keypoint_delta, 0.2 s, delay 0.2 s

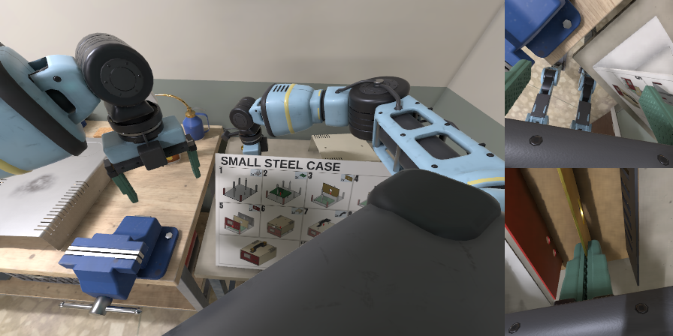R 21 492 500, 19 98 -1, 6 0 100, 1. L -168 299 262, 0 100 0, 86 0 51, 110. Base. Camera 566, 0 70 71, 100 0 0

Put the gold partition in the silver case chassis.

R501466500500501504500501495 L500500500 B500500500
